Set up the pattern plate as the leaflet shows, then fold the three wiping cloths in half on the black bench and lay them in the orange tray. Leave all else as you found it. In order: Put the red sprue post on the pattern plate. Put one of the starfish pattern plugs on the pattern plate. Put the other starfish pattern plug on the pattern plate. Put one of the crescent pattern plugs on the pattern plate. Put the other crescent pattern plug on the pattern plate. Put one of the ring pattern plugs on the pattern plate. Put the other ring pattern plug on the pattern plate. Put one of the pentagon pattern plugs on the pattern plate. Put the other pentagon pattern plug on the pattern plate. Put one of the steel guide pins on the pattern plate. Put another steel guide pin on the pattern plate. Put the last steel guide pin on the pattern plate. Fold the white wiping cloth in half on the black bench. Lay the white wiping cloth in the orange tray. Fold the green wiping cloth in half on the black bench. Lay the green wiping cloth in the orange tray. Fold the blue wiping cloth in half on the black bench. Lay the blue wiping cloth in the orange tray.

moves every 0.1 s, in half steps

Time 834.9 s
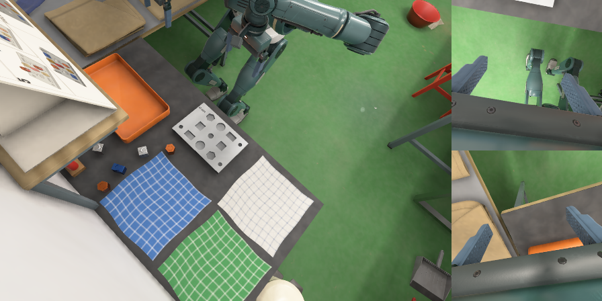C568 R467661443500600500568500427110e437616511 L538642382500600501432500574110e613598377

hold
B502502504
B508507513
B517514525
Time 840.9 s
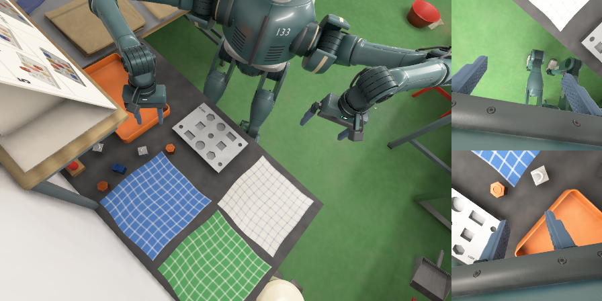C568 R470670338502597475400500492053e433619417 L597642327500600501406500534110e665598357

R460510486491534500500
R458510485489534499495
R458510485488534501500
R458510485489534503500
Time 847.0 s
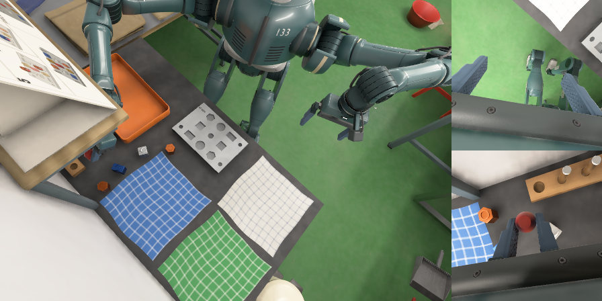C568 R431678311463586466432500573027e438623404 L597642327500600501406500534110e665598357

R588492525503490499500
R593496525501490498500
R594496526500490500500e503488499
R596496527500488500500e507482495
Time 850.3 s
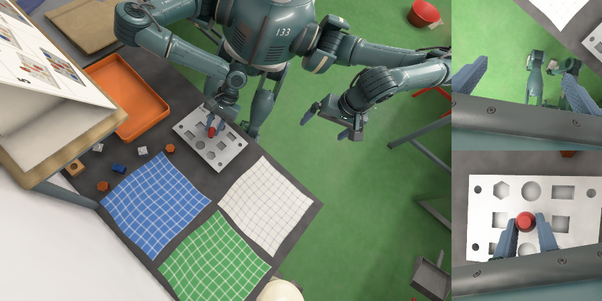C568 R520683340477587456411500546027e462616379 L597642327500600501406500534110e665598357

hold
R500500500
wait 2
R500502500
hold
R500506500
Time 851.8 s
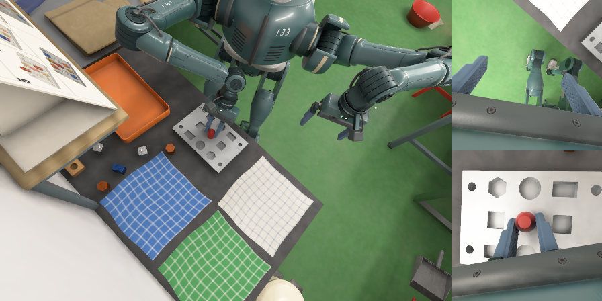C568 R520687340477587456411500546027e462618378 L597642327500600501406500534110e665598357

hold
hold
R500502500
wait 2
R500504500501500498517
hold
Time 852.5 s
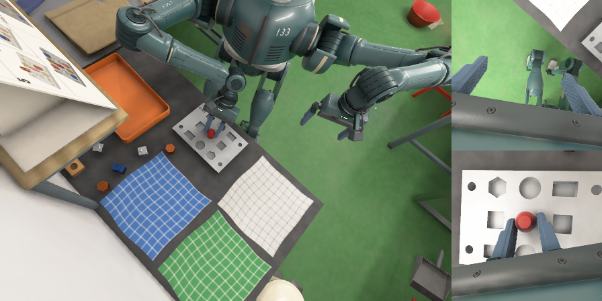C568 R520687340477587456411500546035e462618378 L597642327500600501406500534110e665598357

hold
hold
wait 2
R500494500
R502486501
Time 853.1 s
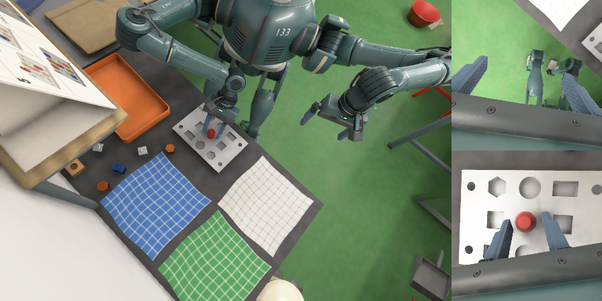C568 R520687340477587456411500546044e462618378 L597642327500600501406500534110e665598357

R501474503
R501464503
R495460504
R484460505
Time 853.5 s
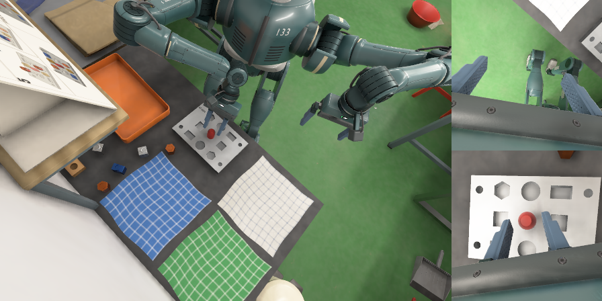C568 R520680340477587456411500546044e461615380 L597642327500600501406500534110e665598357

R453474505500506500500
R421488504499510502500e445492550
R404498507499510502500e436500564
R402500506500510500500e435508570
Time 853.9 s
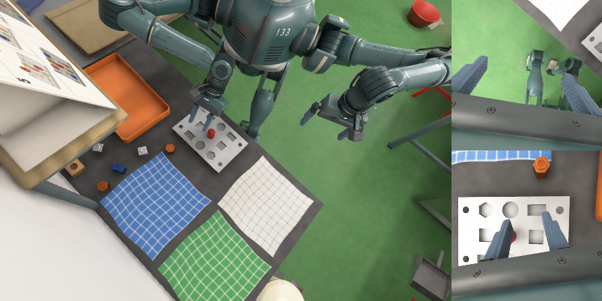C568 R505676342474586457414500551044e450613390 L597642327500600501406500534110e665598357

R402502506500512500500e441510571
R402502508500512500500
R402502508500510500500
R402502508502510501500
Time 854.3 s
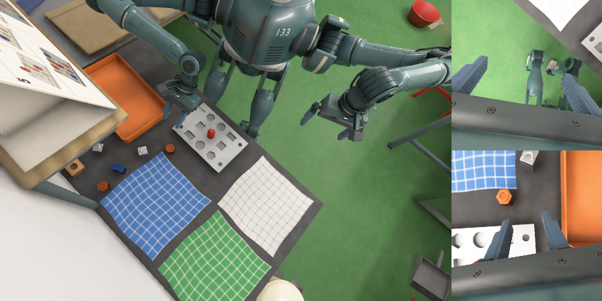C568 R483677343471587459419500558044e438617407 L597642327500600501406500534110e665598357

R402502506502512501500
R402500506499512502500e475512566
R402500508499512502500
R402500508500510500500
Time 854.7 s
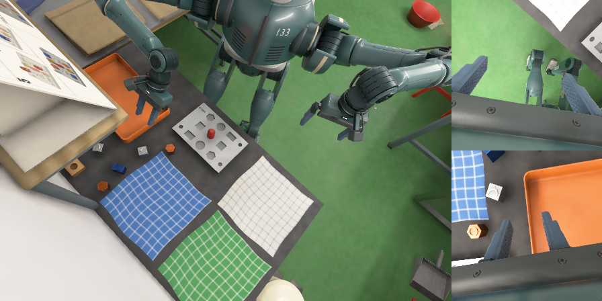C568 R461677344467586462424500565044e431620422 L597642327500600501406500534110e665598357

R404502507500510500500
R404502507500512500500
R402502506500512500500
R402502508499510502500e496508538
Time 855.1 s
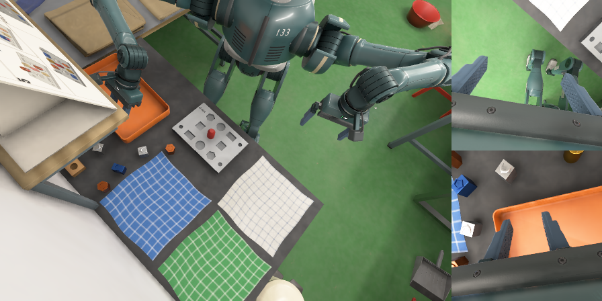C568 R440677346465587465430500571044e429625434 L597642327500600501406500534110e665598357

R406502508499510502500
R412502504500510500500
R422506503500508500500
R430510500500508500500
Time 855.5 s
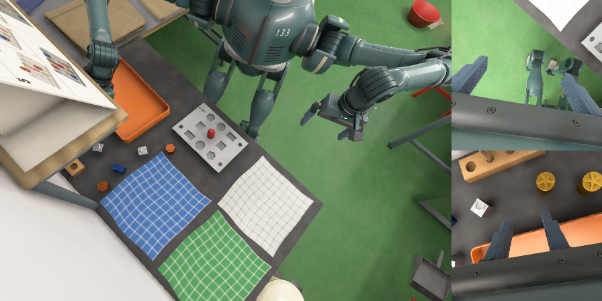C568 R420678347462587467435500576044e428627439 L597642327500600501406500534110e665598357

R439514496499506502500
R447518493499504502500
R452518493500504500500
R457518491
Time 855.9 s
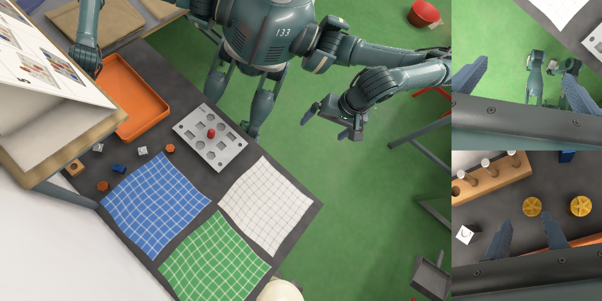C568 R408682346461587469438500578044e428628438 L597642327500600501406500534110e665598357

R470514493499502502500
R481510497
hold
R497500501
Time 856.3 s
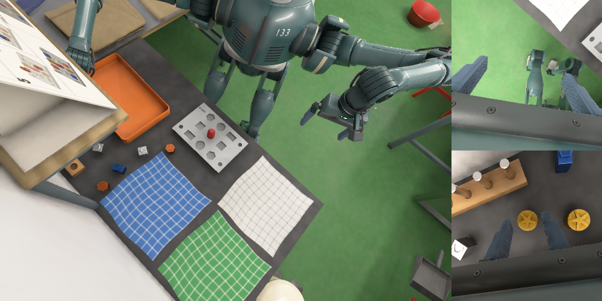C568 R403684345460586469439500579044e428628436 L597642327500600501406500534110e665598357

hold
hold
R501502498
R501506498
R498514499
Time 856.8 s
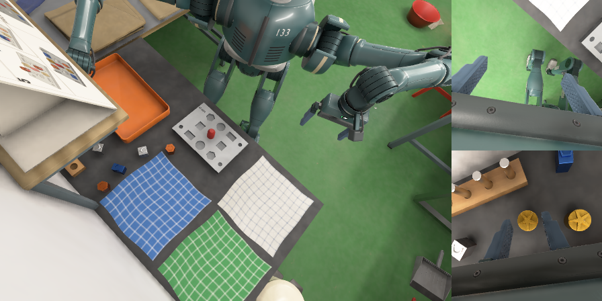C568 R403685344460586469439500579044e428629436 L597642327500600501406500534110e665598357

R498520499
R498522499e500498491
R497522496
R497522496
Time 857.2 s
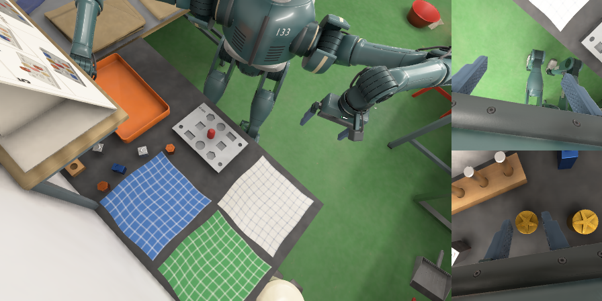C568 R402690344460586469439500579044e428629435 L597642327500600501406500534110e665598357

R498522499
R498514499
R498508499
R500504500
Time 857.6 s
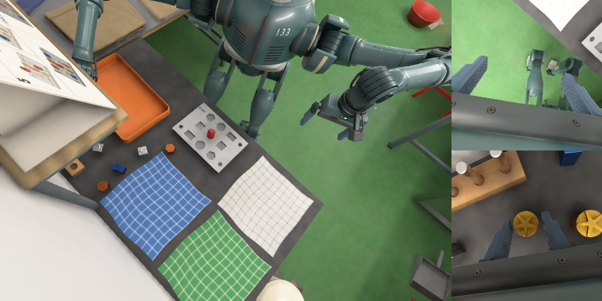C568 R402693344460586469439500579044e428630434 L597642327500600501406500534110e665598357

hold
hold
hold
R500500500503500499494
hold
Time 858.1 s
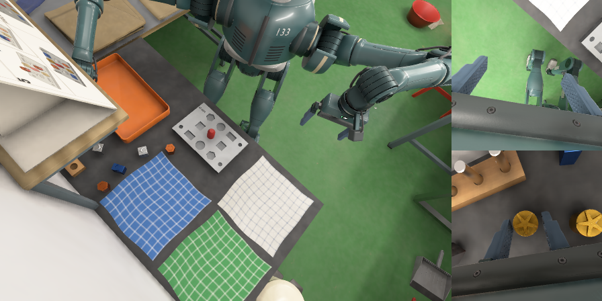C568 R402693344461587470439499579044e428630434 L597642327500600501406500534110e665598357

hold
hold
R500500500498500499494
hold
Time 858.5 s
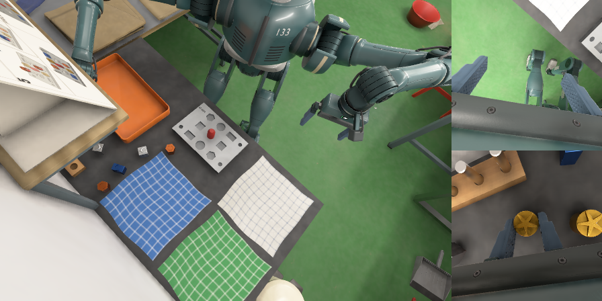C568 R402693344461587469439500579034e428630434 L597642327500600501406500534110e665598357

R500500500500502500494
hold
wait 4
R500494500
R500484500
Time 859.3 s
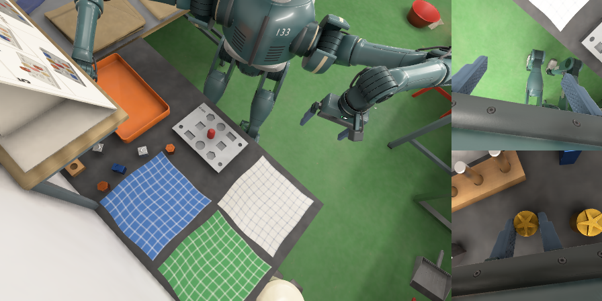C568 R402693344461587470439500579033e428629434 L597642327500600501406500534110e665598357

R500468500
R502456501
R507448499500498500500
R518450496
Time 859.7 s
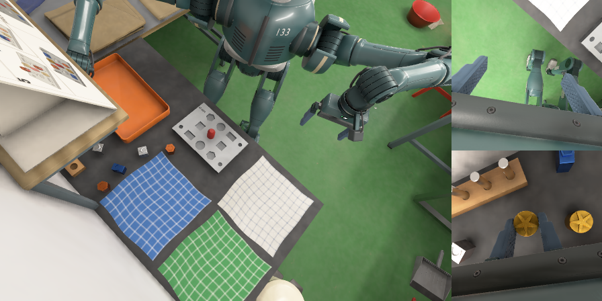C568 R403684344461587470439500579033e428628435 L597642327500600501406500534110e665598357

R549466492500492500500
R581482488500486500500
R595492486500484500500e502488492
R599496486500484500500e503486486
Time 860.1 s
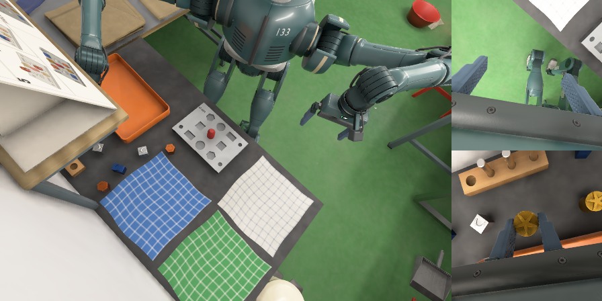C568 R418679342463587466432500573033e428626434 L597642327500600501406500534110e665598357

R601498487500484500500e503490481
R602498485500484500500e504488475
R602498485500484500500
R602498485500482500500
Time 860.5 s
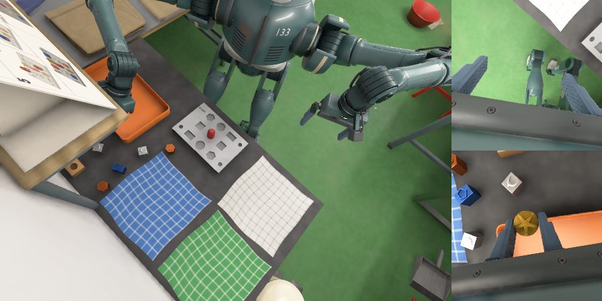C568 R441679339467587462424500565033e429623428 L597642327500600501406500534110e665598357

R602498485501482498500
R601498487501484498500
R602498485500484500500e517484446
R602498485500482500500e524478440
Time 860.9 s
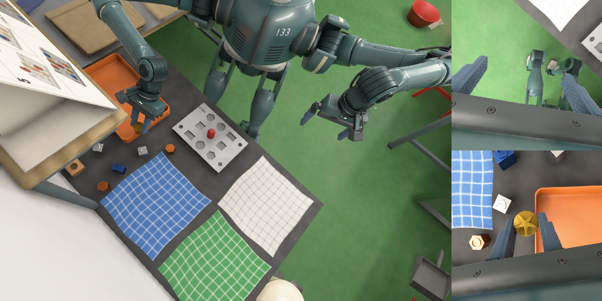C568 R463679336473587459416500554033e432621417 L597642327500600501406500534110e665598357

R601498487500482500500
R603498488498484499500
R603498488498484499500
R602496485500482500500e544486433
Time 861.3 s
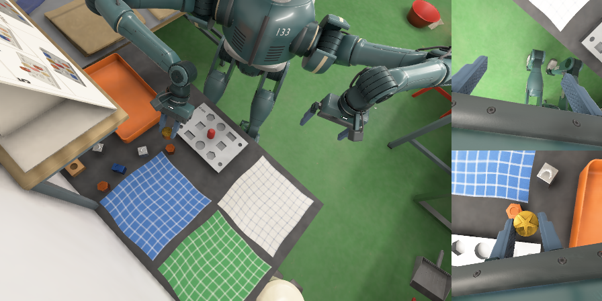C568 R486679333479587455410500543033e439618403 L597642327500600501406500534110e665598357

R602498485500482500500e547484434
R599498488500484500500e550490438
R582506490501486498500e544498449
R561514491498490499500
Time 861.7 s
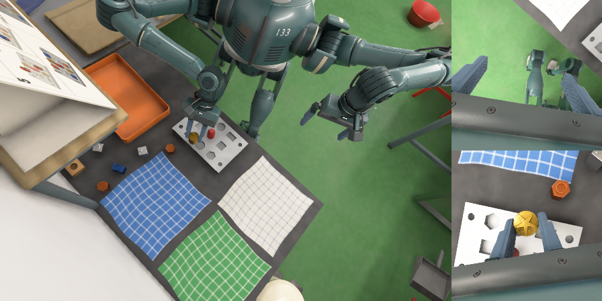C568 R507679330484587454405499531033e450616389 L597642327500600501406500534110e665598357

R534522495498494499500
R512526499
R500520500
R497512501
